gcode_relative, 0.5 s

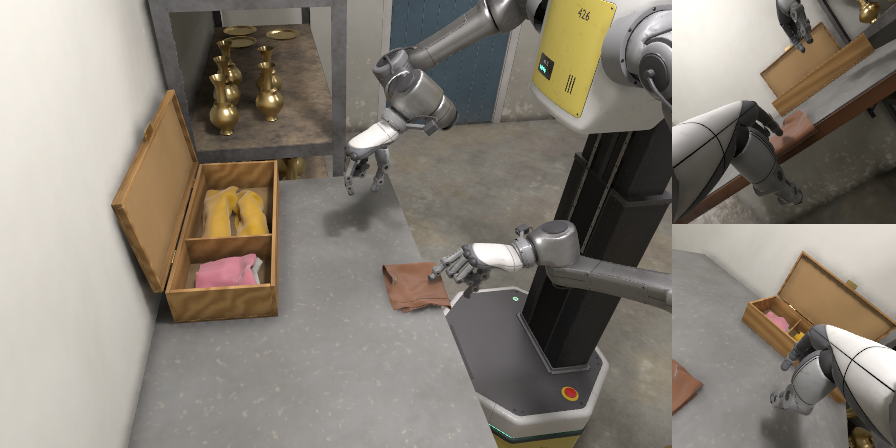R 544 50 154, 7 8 -99, 98 17 9, 22, tips 14 24 134, 16 77 136, 7 47 80, -11 43 72. L 373 215 0, 57 0 -82, -82 -1 -57, 59, tips 10 1 134, 16 -102 135, 7 -47 80, -11 -43 72. Base. Camera 710 924 742, -9 -78 -61, -99 12 0

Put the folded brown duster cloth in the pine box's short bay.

T1 G91 G1 X0.0 Y0.0 Z0.0 A0.0 B0.0 C0.0 S21.5
T2 G91 G1 X24.1 Y-1.1 Z3.5 A0.0 B0.0 C0.0 S43.6
T2 M100 (thumb) 1.3 -9.1 0.1
T2 M100 (index) 0.1 8.3 -0.3
